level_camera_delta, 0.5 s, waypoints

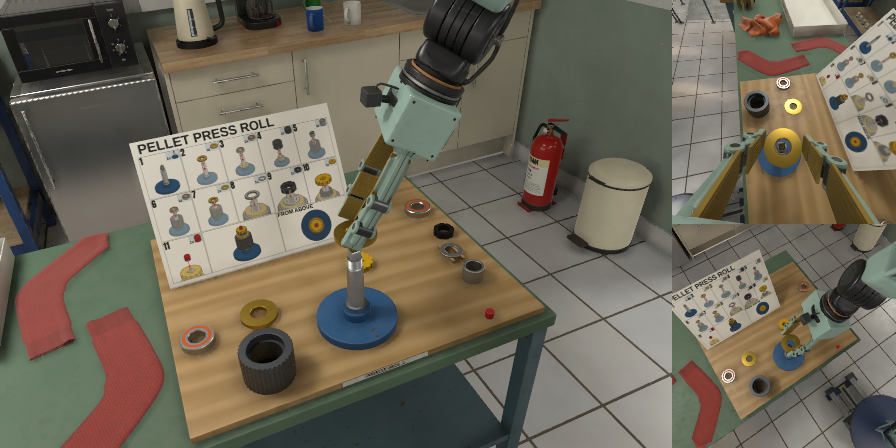R 4 482 701, -46 89 -2, -7 -1 100, 71. Camera 719, -3 57 82, 100 5 0

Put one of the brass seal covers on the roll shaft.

R497592499499500501490
